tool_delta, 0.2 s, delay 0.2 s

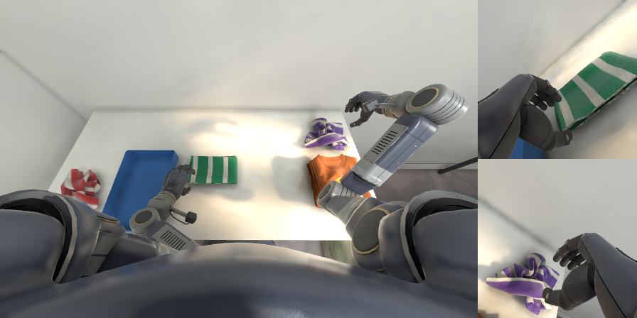R 403 433 403, 0 99 15, 1 -15 99, 47, tips 15 16 124, 21 77 126, 4 77 125, -12 78 122, -27 80 109. L -194 600 221, 7 92 37, -16 38 -91, 50, tips 15 -15 124, 21 -79 126, 4 -79 125, -12 -79 122, -27 -82 109. Base. Head 0 62. Camera 666, 0 88 47, 100 0 0

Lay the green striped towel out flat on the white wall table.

R500500500500500500499t500499501i501500500m500499500r500500499 L496481494494512530501t500500500i500500500m500500500r500500500l500500500 B500500500
